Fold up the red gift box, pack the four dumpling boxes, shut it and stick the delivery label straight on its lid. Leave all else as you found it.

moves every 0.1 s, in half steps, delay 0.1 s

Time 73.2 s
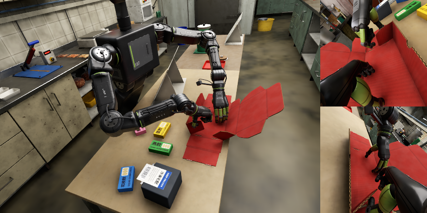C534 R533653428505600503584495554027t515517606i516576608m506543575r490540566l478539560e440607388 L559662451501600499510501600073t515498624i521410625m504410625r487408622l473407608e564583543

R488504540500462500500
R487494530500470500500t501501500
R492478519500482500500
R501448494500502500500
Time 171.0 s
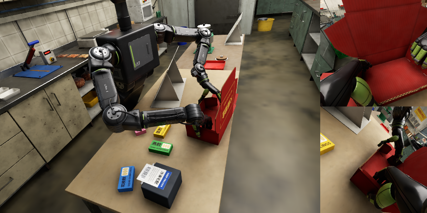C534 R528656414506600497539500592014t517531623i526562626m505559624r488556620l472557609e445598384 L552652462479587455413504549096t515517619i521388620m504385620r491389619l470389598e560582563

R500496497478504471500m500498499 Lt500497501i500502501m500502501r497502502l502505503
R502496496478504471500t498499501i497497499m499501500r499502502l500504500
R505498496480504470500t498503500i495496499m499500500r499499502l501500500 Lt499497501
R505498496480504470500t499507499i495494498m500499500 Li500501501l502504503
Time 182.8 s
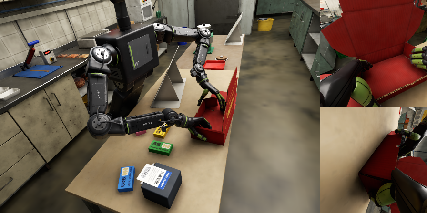C534 R534661410559567454551512585005t515536623i520557625m504556625r487556621l473554609e426608387 L552652462479587456413504549096t515518620i521389621m504388623r487388618l469389598e560583562

hold
Ll514508503
hold
Lr487493496
hold
Lr487493496l514507502
Ll514506502
R493542500 Ll513505502
R493534500 Lr487493496l513505501
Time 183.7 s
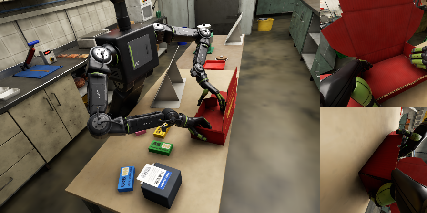C534 R534661410559566454551514585005t515536623i520557625m504556625r487556621l473554609e426608386 L552652462479587456413504549096t515518620i521389621m504388623r487388619l469390598e560582562

R493526500 Ll513504501
R493516500 Ll512503501
R494518499 Lr488492496l512503500
R494526499 Ll512502500
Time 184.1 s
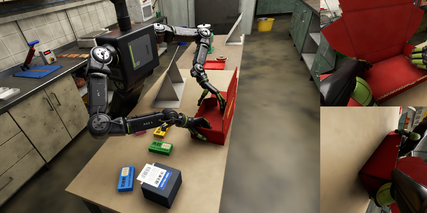C534 R534661410559567454551513585006t515536623i520557625m504557625r487556622l473554609e426608387 L552652462479587456413504549096t515518620i521389621m504388623r487388619l469390598e560583562

R494534499 Ll511501499
R494540499
R494544499 Ll511500499
R494546499 Lr488495497l510500499
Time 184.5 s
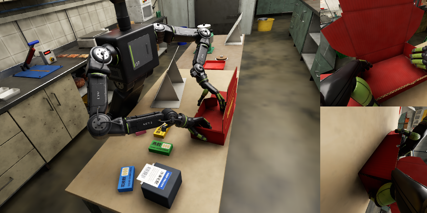C534 R534661410559567454552512585005t515536623i520557625m504557625r487556622l473554609e426608387 L551652462479587456413504549096t515518620i521389621m504388623r487386618l468389597e560583562

R493548498 Lr489496497l510500499
Ll510501499
Lr489497498l510501499
Lr489497498l510500499
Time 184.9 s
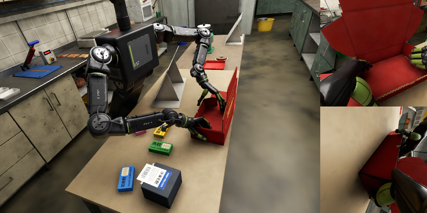C534 R534661410559566454551513585005t515536623i520557625m504556625r487556621l473554609e426608386 L551652462479587456413504549096t515518620i521389621m504388623r487385618l468388597e560583562

Ll510500498
Lr490498498l510499498
Lr490498499
Lr490498499l510499497
Lr490498499
R494542499 Lr490499499l509498497
R494534499 Lr490500499l510497496
R494524499 Lr491500499l509497496
R494516499 Ll509497496
R494518499 Ll509496495
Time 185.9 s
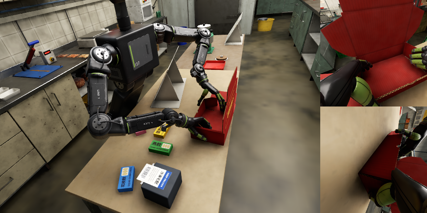C534 R534661410559567455551513585006t515536623i520557625m504557625r487556621l473554609e426608386 L551652462479587456413504549096t515518620i521389621m504388623r487387618l468388596e560583562

R494526499 Ll509495495
R494534499 Lr491499500
R494540499 Ll509496495
R494544499
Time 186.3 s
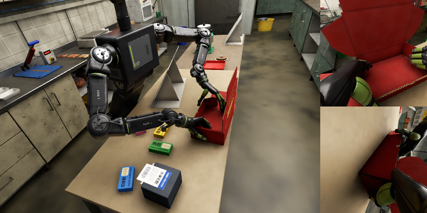C534 R534661410559566454552512585006t515536623i520557625m504557625r487556622l473554609e425609387 L551652462479587456413504549096t515518620i521389621m504388623r487386617l469385594e560583562

R494546499 Ll508499497
R493546498 Lr492501500
Lr492502500
Ll508498497
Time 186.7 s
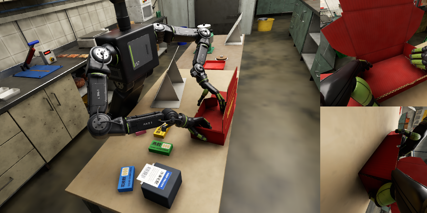C534 R534661410559567454551513585005t515536623i520557625m504556625r487556621l473554609e426608387 L551652462479587456413504549096t515518620i521389621m504388623r487386618l469385595e560583562

Lr492501501
Ll508499497
Lr493501501
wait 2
R494534499495502494500 L503500498501498504500t500494503i500507504m500509503r498511503l506505504
R494520499498502497500 L503500498502498509500t500489505i500511505m500513503r500514503l504512508
R497510500496500498500 L503500498503500510500i500512504m500512502l503511508
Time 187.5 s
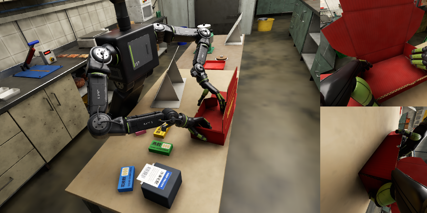C534 R534661410558568455551513585006t514536623i520557625m504556625r487556621l473554609e426608386 L552652462479587456413503549096t515517621i521389622m504390623r488389619l470387596e560582562

R499502498497500500500 L500500497503500510500t500495501i500502500m500498499r498502501
R499500498500500503500t502507498 L503500498503500510500t500480504i500505501m500498500
R500498500502500506500 L503500498504500509500t500466503i499511502m500502500l503504502
R500500500502500506500m500498499 L503502498503500508500t500464502i499515503m500507501r497499500
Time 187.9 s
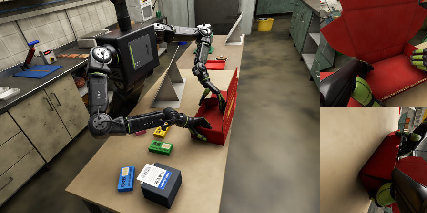C534 R534661410556570456551513585006t514536623i520557625m504557625r487556621l473554609e427607386 L552651462474587458413498549096t516511623i521399625m504396625r490398622l469394601e561580562

R498500501t503507498r500499500 L503504498t501469501i500516501m500515500r497503500l503505503
Ri500497499 Lt501481499i500512499r498514500l503513506
Rt502509498i501498500 L500500497t500522498i501489498m500498500r499505500l501502501
Rr500499500 Lt500529497r500501500l500502501
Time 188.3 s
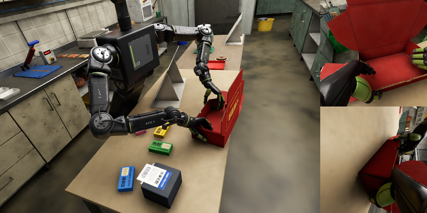C534 R534661409553572455552514584008t514532624i520555624m504555624r487555621l473554609e428606385 L553652461471587459413494549052t515481626i521418627m504410625r487401622l472400605e562579561

L500498497t500531496
R495500504500498500500t502507498i500498499 L499498498t500510498r500497500
Rt502506498i499499499m500501500 Lt500498501
Rt501505499m500501501
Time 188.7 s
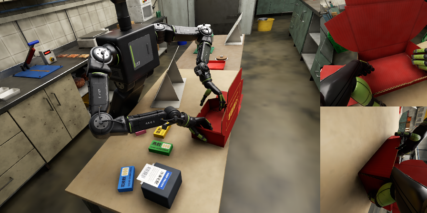C534 R534661409553572456551514585007t514533624i521556625m504555624r487554621l473554609e428606385 L553652461471587459413494548093t515511623i521403626m504403625r487403622l472402606e562579561

R498498501500500500500 Lt500495501l500499500
Lr500498499
Lt500499500
hold
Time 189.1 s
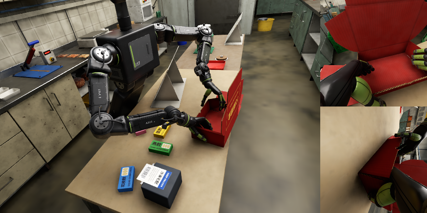C534 R534661409553572455552515584008t514533624i520557625m504556625r487554621l473554609e428606385 L553652461471586459413494548086t515504624i521403626m504403625r487402622l472402606e562579561

L498498501
Rt501503499i500499500
R498498501502498499500 L501498502r500500501
R500498503503496500500 L501498502500500497500
Rt501504499
